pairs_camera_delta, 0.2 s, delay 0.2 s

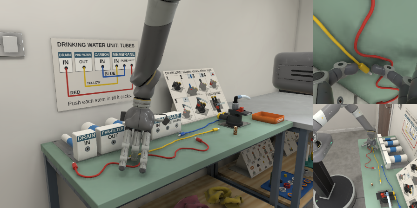R -74 181 829, -14 98 15, 2 15 -99, 27, tips 0 -26 158, 30 124 158, 0 24 160, -30 123 158. Camera 356, -1 -98 -21

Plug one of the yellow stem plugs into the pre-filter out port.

position x=+0 y=+1 z=+2 rotation rx=+1.2 ry=-19.4 rz=-7.5 grip=-1 thumb thumb_x=+0 thumb_y=+0 thumb_z=+0 index index_x=+0 index_y=+1 index_z=-1 middle middle_x=+0 middle_y=+0 middle_z=+0 ring ring_x=+0 ring_y=+1 ring_z=-1
